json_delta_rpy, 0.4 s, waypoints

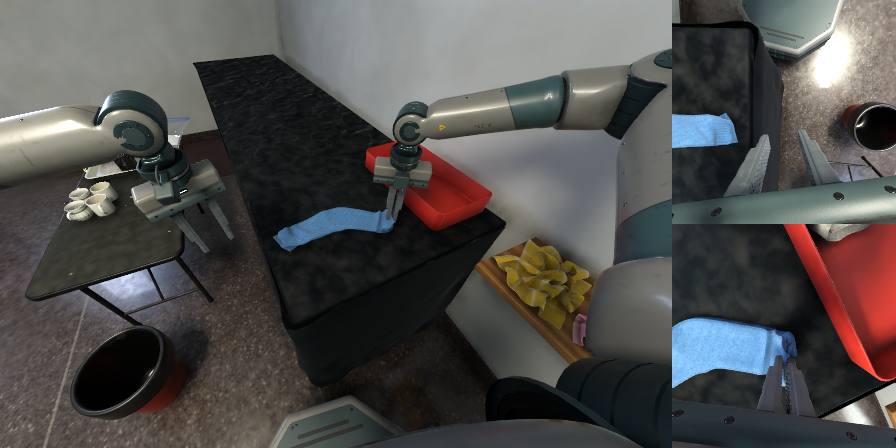R 573 -297 51, 0 0 -100, -43 -90 0, 6. L 530 147 122, 3 -7 -100, -39 92 -8, 45. Base. Head -14 46. Camera 133 -21 524, 67 -17 -72, -25 -97 0

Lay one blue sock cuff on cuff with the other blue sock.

{"right": {"position": {"x": 24.0, "y": 65.5, "z": 32.8}, "rotation": {"roll": -8.8, "pitch": 4.5, "yaw": 3.8}, "grip": 0.06}, "left": {"position": {"x": 0.6, "y": 0.2, "z": -0.5}}, "base": {"forward": -0.1, "left": -0.2, "turn_left": 0.0}}
